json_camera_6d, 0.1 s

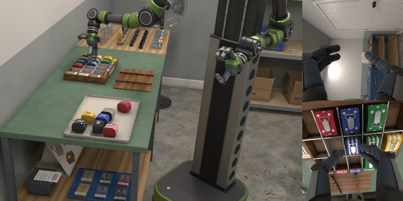R -339 -244 2178, -7 88 47, 14 -45 88, 39, tips 0 -28 145, 12 27 147, -12 28 147. L 250 -129 1426, -67 13 -73, -9 96 25, 55, tips 0 37 135, 12 -35 135, -12 -36 136. Base. Camera 845, 7 -89 -44
{"right": {"position": [-0.339, -0.244, 2.178], "rotation": [-0.988, -0.127, 0.090, 0.138, -0.455, 0.880], "gripper": 0.039, "thumb": [0.000, -0.028, 0.145], "index": [0.012, 0.027, 0.147], "middle": [-0.012, 0.028, 0.147]}, "left": {"position": [0.250, -0.129, 1.426], "rotation": [-0.735, -0.240, 0.635, -0.095, 0.963, 0.254], "gripper": 0.055, "thumb": [0.000, 0.037, 0.135], "index": [0.012, -0.035, 0.135], "middle": [-0.012, -0.036, 0.136]}, "base": [0.000, 0.000, 0.000]}

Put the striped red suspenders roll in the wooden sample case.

{"right": {"position": [-0.326, -0.235, 2.129], "rotation": [-0.988, -0.125, 0.090, 0.138, -0.454, 0.880], "gripper": 0.040, "thumb": [0.000, -0.029, 0.145], "index": [0.012, 0.028, 0.147], "middle": [-0.012, 0.029, 0.147]}, "left": {"position": [0.250, -0.129, 1.426], "rotation": [-0.735, -0.241, 0.634, -0.095, 0.962, 0.256], "gripper": 0.055, "thumb": [0.000, 0.037, 0.134], "index": [0.012, -0.036, 0.136], "middle": [-0.012, -0.036, 0.136]}, "base": [0.000, 0.000, 0.000]}
